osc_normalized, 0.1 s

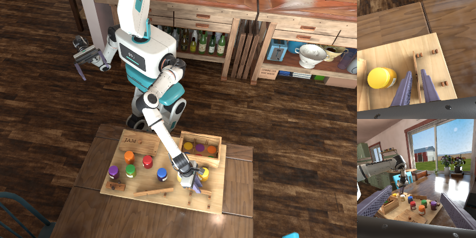R 337 -89 376, 31 95 -7, 92 -31 -25, 128. L 352 676 60, -18 36 -91, 89 45 0, 24. Base. Camera 849 941 1325, -47 -40 -79, -67 75 2

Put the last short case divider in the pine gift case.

[0.000, 0.000, 0.000, 0.000, 0.000, 0.000, -1.00, -0.003, -0.001, -0.009, 0.000, 0.000, 0.000, 0.63, 0.000, 0.000, 0.000]
